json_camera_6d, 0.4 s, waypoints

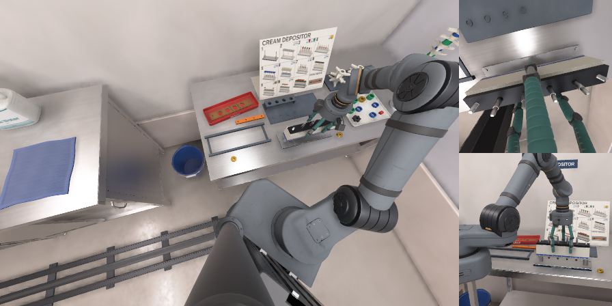R 419 -121 765, 0 36 93, 70 -66 26, 83. Base. Camera 765, 0 -36 -93
{"arm": {"position": [0.419, -0.121, 0.765], "rotation": [-0.711, -0.654, 0.257, 0.703, -0.664, 0.255], "gripper": 0.083}, "base": [0.000, 0.000, 0.000]}

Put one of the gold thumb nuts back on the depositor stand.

{"arm": {"position": [0.420, -0.123, 0.758], "rotation": [-0.711, -0.655, 0.256, 0.703, -0.664, 0.254], "gripper": 0.084}, "base": [0.000, 0.000, 0.000]}
